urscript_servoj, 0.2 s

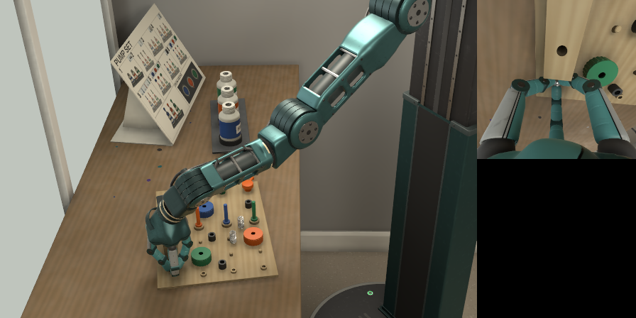R joints -3 49 36 -34 -61 -120, 667 -26 24, 0 0 -100, -68 73 0, 8, tips 0 -12 152, 11 6 152, -11 6 152. Torso joints 733. Base. Camera 1084 1072 1094, -40 -73 -56, -86 51 -5
servoj([-0.0472, 0.8625, 0.6229, -0.5919, -1.0704, -2.0931])
rq_move(241)
set_thumb([0.000, -0.012, 0.152])
set_index([0.011, 0.006, 0.152])
set_middle([-0.011, 0.006, 0.152])
set_torso([0.733])
set_base([0.000, 0.000, 0.0000])

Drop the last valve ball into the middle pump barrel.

servoj([-0.0543, 0.7904, 0.8972, -0.5713, -1.2623, -2.1686])
rq_move(255)
set_thumb([0.000, 0.000, 0.146])
set_index([-0.004, -0.002, 0.143])
set_middle([0.004, -0.002, 0.143])
set_base([0.000, 0.000, -0.0002])
